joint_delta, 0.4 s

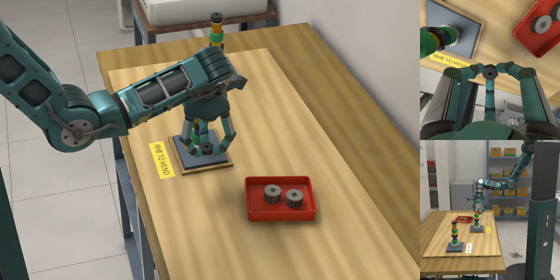R joints -70 22 79 37 -87 112, 174 445 122, 0 1 -100, 77 -64 0, 26, tips 0 -21 153, 19 11 152, -19 11 152. Torso joints 822. Base. Camera 878 -333 962, -52 59 -62, 75 67 0

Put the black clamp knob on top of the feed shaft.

R480574527542324454486t500506498i493497497m507497497 B500500500
